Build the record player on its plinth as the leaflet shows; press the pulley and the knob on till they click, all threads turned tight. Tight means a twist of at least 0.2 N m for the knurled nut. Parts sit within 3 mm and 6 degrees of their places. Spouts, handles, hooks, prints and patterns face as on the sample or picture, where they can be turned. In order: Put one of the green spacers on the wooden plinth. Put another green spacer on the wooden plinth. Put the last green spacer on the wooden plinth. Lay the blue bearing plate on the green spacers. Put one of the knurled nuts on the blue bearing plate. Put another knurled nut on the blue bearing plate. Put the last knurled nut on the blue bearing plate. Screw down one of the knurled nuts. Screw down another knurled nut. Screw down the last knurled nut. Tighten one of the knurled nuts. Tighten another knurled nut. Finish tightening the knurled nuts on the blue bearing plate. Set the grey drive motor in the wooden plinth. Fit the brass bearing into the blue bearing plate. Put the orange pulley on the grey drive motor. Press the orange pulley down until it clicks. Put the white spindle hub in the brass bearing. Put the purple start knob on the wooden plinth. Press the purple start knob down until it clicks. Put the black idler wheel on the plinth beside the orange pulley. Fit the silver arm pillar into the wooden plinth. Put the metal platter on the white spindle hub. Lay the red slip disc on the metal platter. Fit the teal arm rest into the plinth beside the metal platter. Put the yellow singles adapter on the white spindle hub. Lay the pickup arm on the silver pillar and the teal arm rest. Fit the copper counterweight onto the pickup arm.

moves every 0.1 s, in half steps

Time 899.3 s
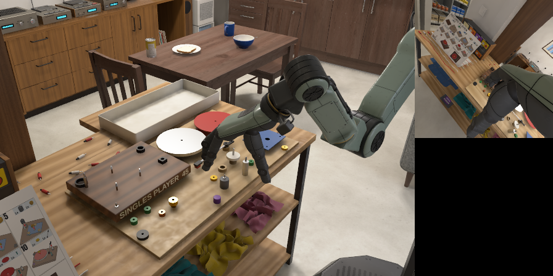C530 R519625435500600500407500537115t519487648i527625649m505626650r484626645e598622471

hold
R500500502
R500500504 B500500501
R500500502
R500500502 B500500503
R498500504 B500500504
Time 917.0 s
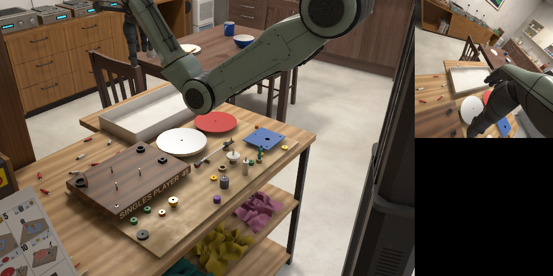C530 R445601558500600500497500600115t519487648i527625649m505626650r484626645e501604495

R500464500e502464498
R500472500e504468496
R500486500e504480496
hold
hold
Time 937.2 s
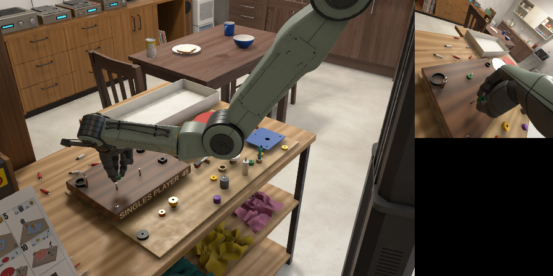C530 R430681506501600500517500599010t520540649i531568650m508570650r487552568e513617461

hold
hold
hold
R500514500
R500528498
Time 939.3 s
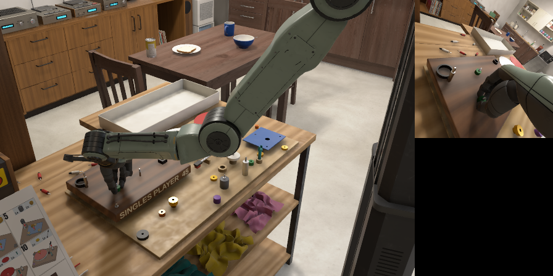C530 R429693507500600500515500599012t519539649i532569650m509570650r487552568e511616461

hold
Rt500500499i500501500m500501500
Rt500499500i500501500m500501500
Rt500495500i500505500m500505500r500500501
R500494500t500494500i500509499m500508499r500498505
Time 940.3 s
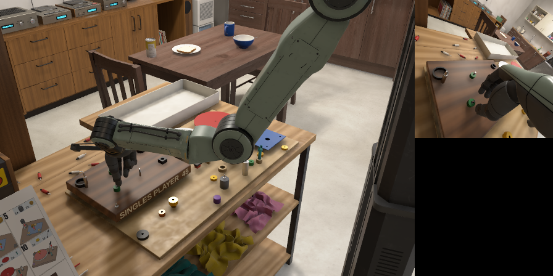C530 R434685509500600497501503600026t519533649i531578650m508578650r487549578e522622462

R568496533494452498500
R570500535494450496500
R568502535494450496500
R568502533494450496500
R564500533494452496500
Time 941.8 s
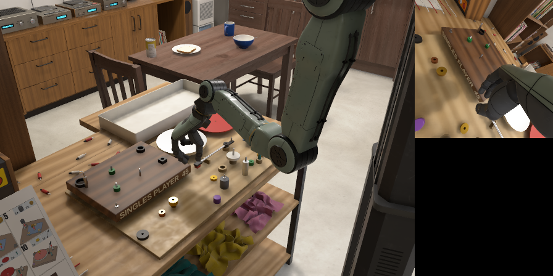C530 R490685536522597502404522517025t519534649i531578650m508578650r487548579e556630465

R574500533501446490500
R574500533503446490500
R574500533505446490500
R576502531505446490500
R576502533505444490500
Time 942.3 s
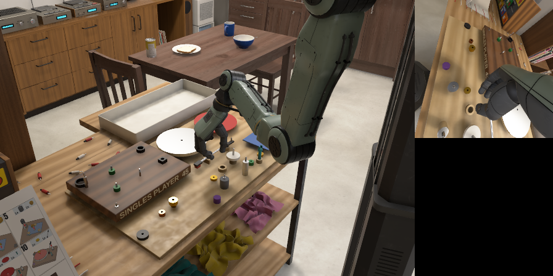C530 R511685546524595518410529468025t519534649i531578650m508578650r487548579e556629472

R576500533505444490500
R578500532507446492500
R578500534507446492500
R578502534507448492500
R574500531508448495500
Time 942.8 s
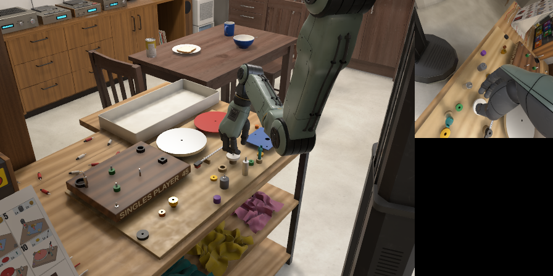C530 R532685556515593534439536429025t519534649i531578650m508578650r487548579e559628479

R562500526508458495500
R545502519504470494500
R525500512502482496500
R508500503
hold
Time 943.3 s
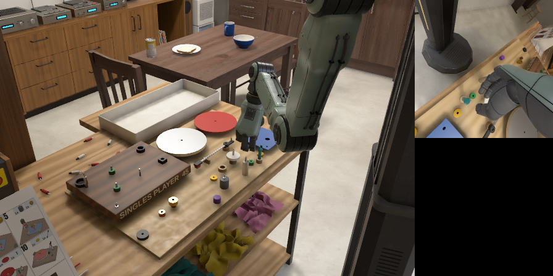C530 R542685561507591541460540418025t519534649i531578650m508578650r487548579e560627481

hold
R500512502492498503500
R502528506481496507500
R503534508477496508500
R502534506477496508500
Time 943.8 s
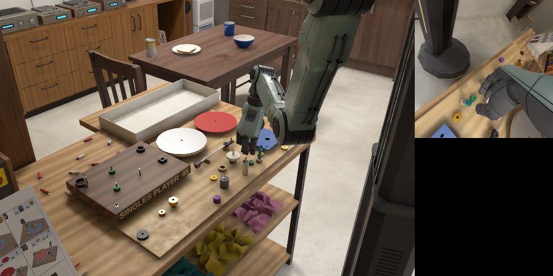C530 R542690561502595530460529413025t519534649i531578650m508578650r487548579e560625488

R502528504477496506500
R500522502480494503500
R498518502480494501500
R498516502480494499500
R500514504482494499500
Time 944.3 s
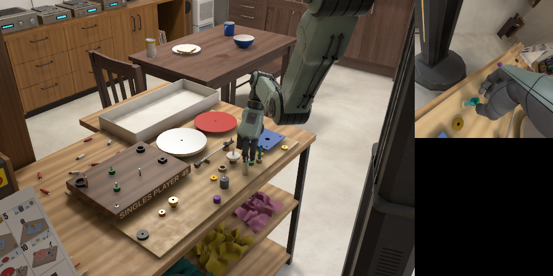C530 R542697561499599510464509407025t519534649i531578650m508578650r487548579e559618503

R498516502482494499500
R498520502486494499500
R500522502490496499500
R500524500
R500524498
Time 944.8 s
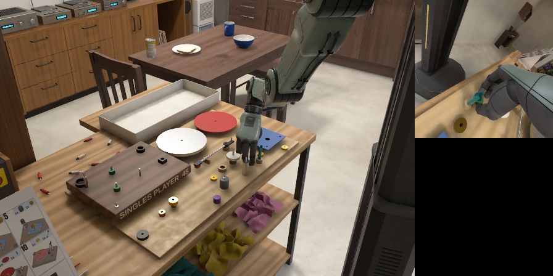C530 R542703562500600498468498405024t519534649i531578650m508578650r487548579e557608517

R500514498
hold
R500502500
hold
hold
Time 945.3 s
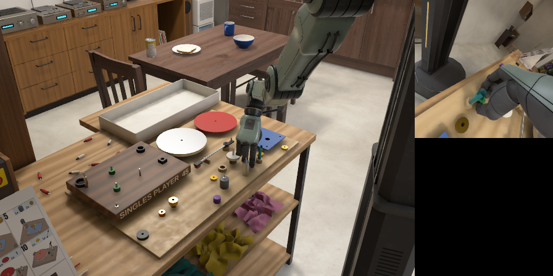C530 R542704561500600499468499405024t519535648i531578650m508578650r487548579e557607518

hold
Rt500501500i500499500m500499500
Rt500504500i500496500m500495500
Ri500496500
Rt500504500i500495500m500495500
Rt500505500i500495500m500495500
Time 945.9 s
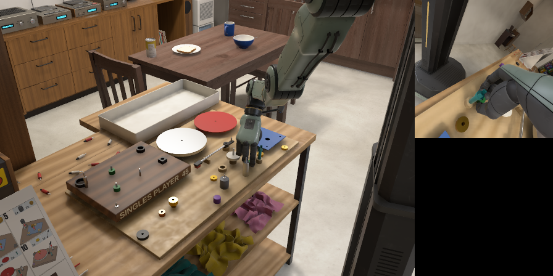C530 R542704562500600499468499405018t520536649i531574650m508573650r487548579e557607518

Rt500505500i500495500m500495500
R500502496498500500500t500501500i500500499m500498500
Rt500509498i499497499m499498499r500500499
Rt501516495i499494498m499495497r500500497
Rt502522493i499491498m499492496r500500496
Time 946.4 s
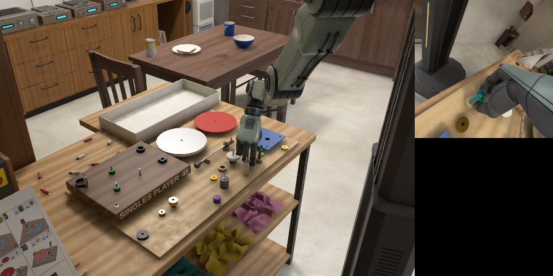C530 R542704562500600499468499405013t519538649i531571650m508570650r487548578e557607518

R498500498i499492497
R498482498500500500500i498490497m500492497r500500497
R500464498504502500500i497488496r500500497
R502468498510504501500r500500497
R502476496516504501500r500501497
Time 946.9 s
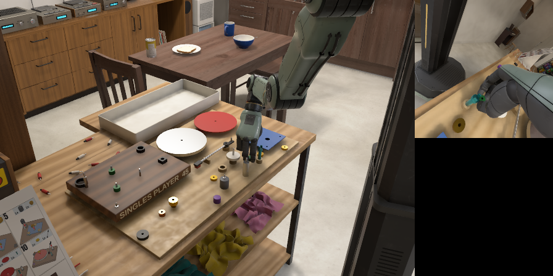C530 R542699562500600502467502406010t519540648i531572650m508569649r487548573e558613511

R502480496518504501500
R500482496520508501500t503518494r500501497
R500478496524510500500
R500472496528510498500t503516495i498489496m500494497r500501498
R496462494528514494500t503518494i498488496m500493497r500501498
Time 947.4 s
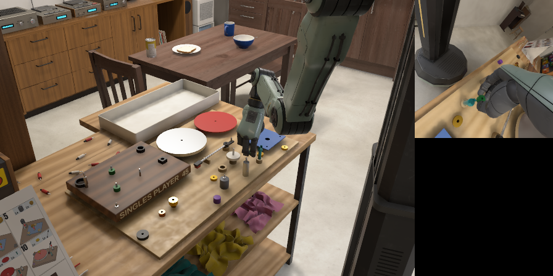C530 R542692562500597524460522411010t519540648i531572650m508569649r487550569e560623492

R493454491527518488500r500502499
R477456486521524487500
R441470478508538495500
R412486474496548502500
R400492471490550505500
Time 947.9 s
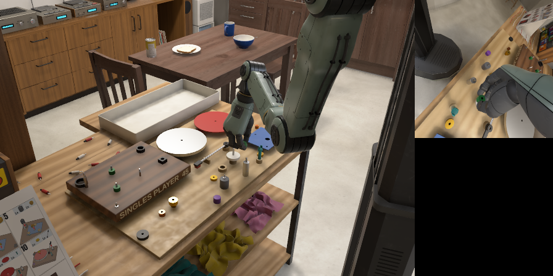C530 R531683557517593534438537431010t519541648i532571650m508569649r487552568e558627480

R396494469487552507500
R394496466489550509500
R396498467491548511500
R396498467491546513500
R396498467493546514500
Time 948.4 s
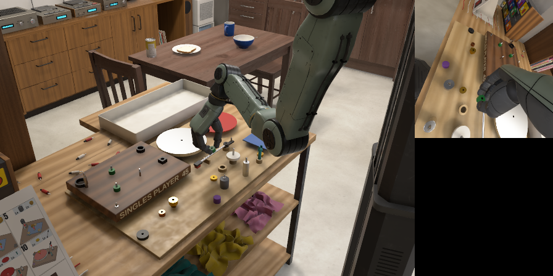C530 R502681547522596515410526465010t519541648i532571650m508569649r487552568e553628478

R396498465493546514500
R398498465493544516500
R398500465495544516500t504518495i497487496
R398500465497544516500
R398498465499544516500
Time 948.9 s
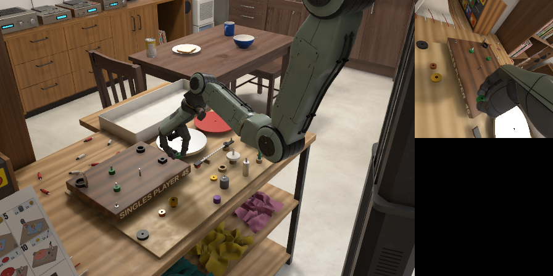C530 R474681537514599502401514505010t519540649i532571650m508569649r487552568e549628472

R398498465499546514500
R400500465501546514500
R406500465503542514500
R426500471503532512500
R447500480501522510500
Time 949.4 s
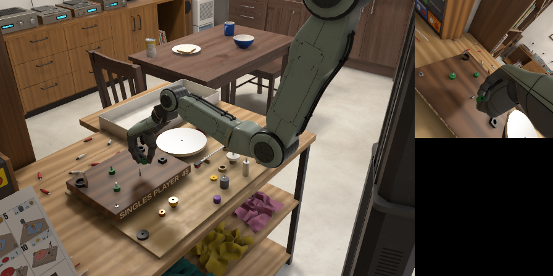C530 R448680527502600499410502543010t520540649i532571650m508569649r487552568e544628468

R474500492
R494500500
hold
hold
R502516500502502500500
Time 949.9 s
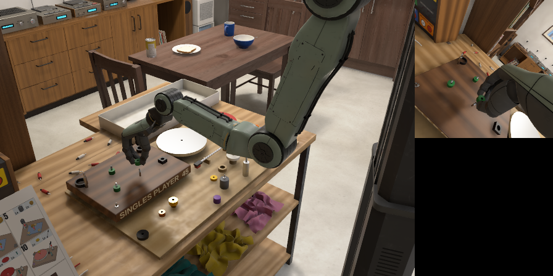C530 R445680526500600499412500547010t520540649i532571650m508569649r487552568e544628467

R504528500
R504528498
R502520500
R500512500
hold
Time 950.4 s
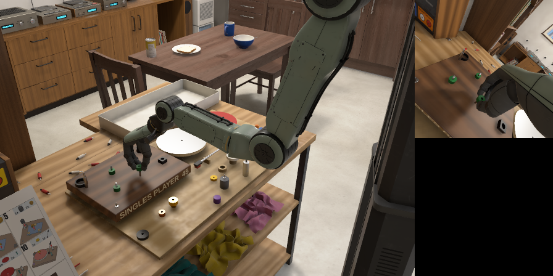C530 R445686526500600500412500548010t520540649i532571650m508568649r487552568e544628467

hold
Rt504519494i497487495m500494498
R500502500
R500514500
R500528500
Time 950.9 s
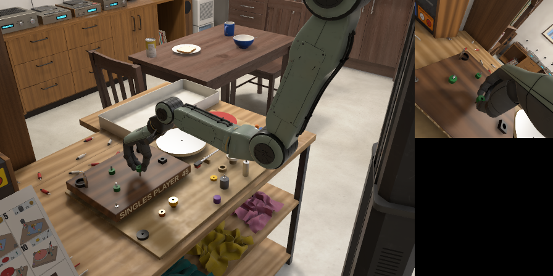C530 R445688526500600500412500548010t520540649i531571650m508568650r487552568e544628467

R500530500
R500524500
R500514500
hold
hold
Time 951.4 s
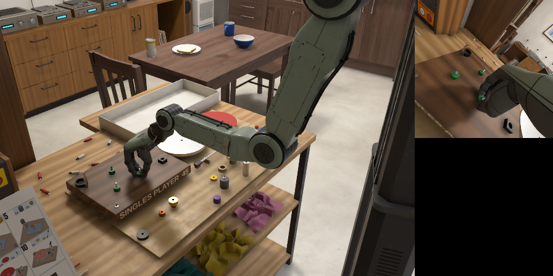C530 R445693526500600500412500548010t520540649i531571650m508568650r487552568e544628467

Rt502510498i498493498m500497499
Rt500499500i500499500m500499500
Ri500501500m500501500
hold
Rt500500499i500501500m500502500
